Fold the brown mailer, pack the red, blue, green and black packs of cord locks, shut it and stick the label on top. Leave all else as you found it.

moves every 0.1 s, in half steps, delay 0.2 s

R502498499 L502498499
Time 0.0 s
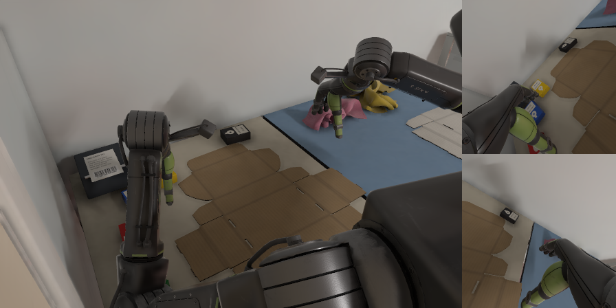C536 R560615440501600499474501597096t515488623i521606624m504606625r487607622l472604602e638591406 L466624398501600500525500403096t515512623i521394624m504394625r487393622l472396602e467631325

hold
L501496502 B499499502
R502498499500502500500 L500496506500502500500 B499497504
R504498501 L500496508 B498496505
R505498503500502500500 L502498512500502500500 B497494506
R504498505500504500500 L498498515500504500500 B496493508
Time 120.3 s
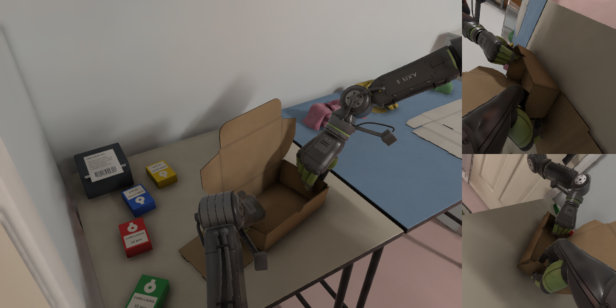C536 R550644413490599510426500433002t516535623i517560624m507545565r490542557l478541552e634559414 L505652388470589534424499435000t511467609i520454605m507454563r490457555l478458551e506631288

hold
hold
hold
R505508494497498503500t501523490i498481491r500500499
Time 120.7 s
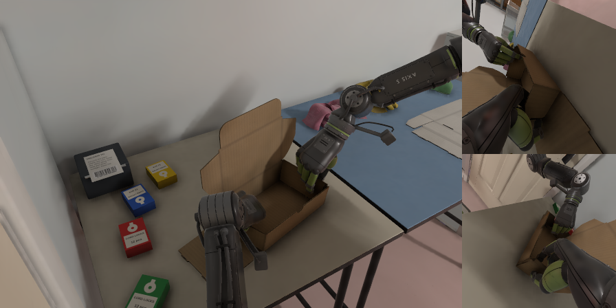C536 R550644413490599510425500434001t518536623i521559624m507545563r490543557l478542551e634559414 L505652388470589534424499435000t511467609i520454605m507454563r490457555l478458551e506631288

R505508496492498509500t501520492i498483493
R506506498486496515500t501519493i499485494
R505506503481494520500t503518494i502486495
R506506505479494521500t503516494
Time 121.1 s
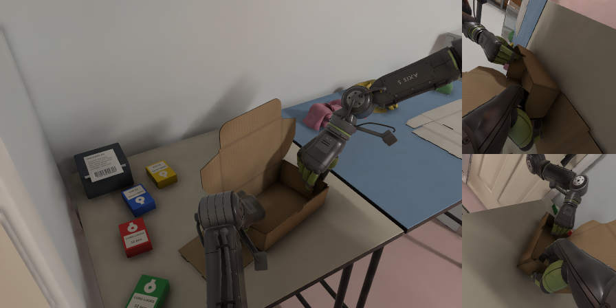C536 R550644413487599508426496433001t516536622i517559624m507545563r490543556l478542551e636561415 L505652388470589534424499434000t511467609i520454605m507454563r490457555l478458551e506631288

R506504505479496521500i502486495
R506506505481496520500t503514495
R506506505483498518500
R503508503488498514500t503513495
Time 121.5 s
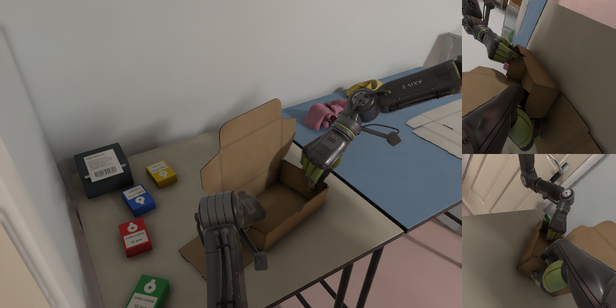C536 R551644413473596494430476433001t516537622i516561625m507545563r490543556l478542551e644572419 L505652388470589534424499434000t511467609i520454605m507454563r490457555l478458551e506631288

R503512503491498511500
R502518501t503512496
R502524501
R502528499
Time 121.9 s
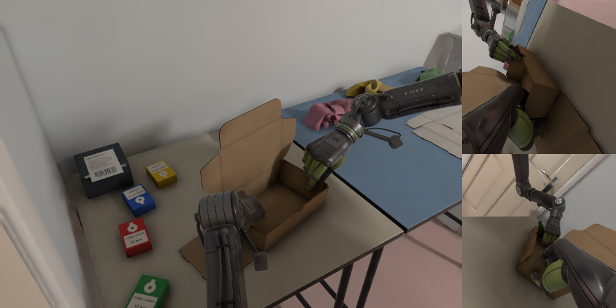C536 R551644413463592485435463434001t517537622i516561625m507546563r490543556l478542551e648580420 L505652388470589534424499434000t511467609i520454605m507454563r490457555l478458551e506631288

R502530499t500512496
R502530501498500499500
hold
hold
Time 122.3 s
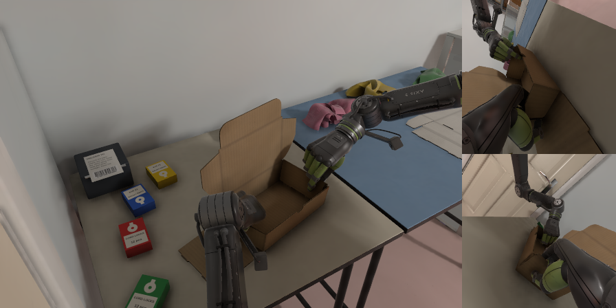C536 R551644414462591484435461434002t517537622i516561625m507547563r490543556l478542551e648581420 L505652388470589534424499434000t511467609i520454605m506454563r490457555l478458551e506631288

Rt501510497i502486495
R500534500t501509497i502488495
R500536500t500508498i501489496
R502540499t500507498i501490496
R502542501t500506499
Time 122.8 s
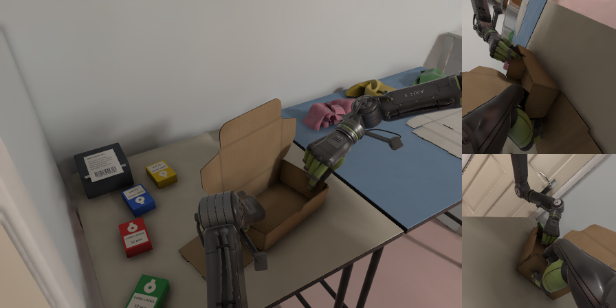C536 R551644414461591484436461434002t516537622i516561625m507547563r490543556l478542551e648581420 L505652388470589534424499434000t511467609i520454605m506454563r490456555l478458551e506631288

R502544501i502491497
hold
Rt500506499
hold
Ri501492497 Lt507478485
hold
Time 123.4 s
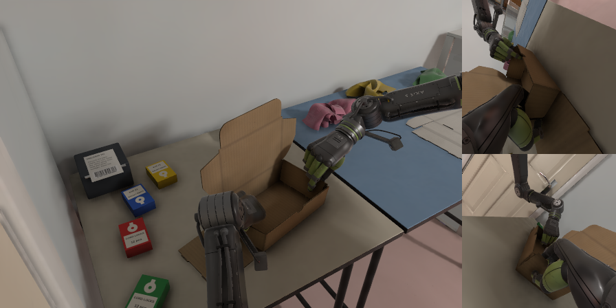C536 R551644414461591484436460434003t516537622i516561625m507547563r490543556l478542551e648581420 L505652388470589534424499434000t511467609i520454605m506454563r490456555l478458551e506631288

hold
R500542500500502494500t500509497i501489496
R500538500503506491500t501518493i503479492m500497501r500500501
R498530499507510488500t502523490i504475489
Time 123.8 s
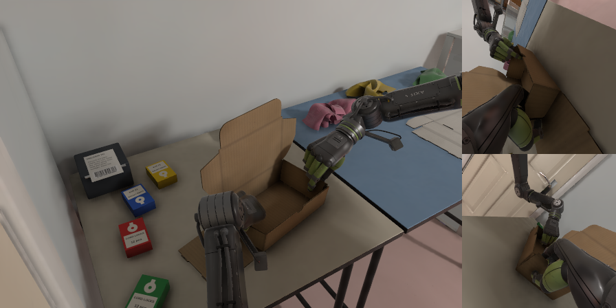C536 R551644414461590484436460434003t516537622i516561624m507547563r490543556l478542551e648581420 L505652388470589534424499434000t510467609i520454605m506454563r490456555l478458551e506631288

R498522499510512484500i504477489m500498500r500500499
R495514497511514482500r500500499
R493506496512516479500t502520492i503481491
R491500497511516482500t502516493i503485493
